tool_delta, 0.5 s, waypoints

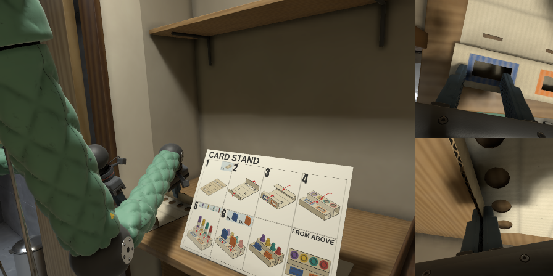R -145 421 1114, -1 87 48, -68 35 -65, 2. L -332 411 1011, 27 92 26, 69 0 -72, 45. Base. Camera 464, -1 18 98, 100 6 0

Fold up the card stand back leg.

R497493493484500506540 L495500514500499499500 B499500500
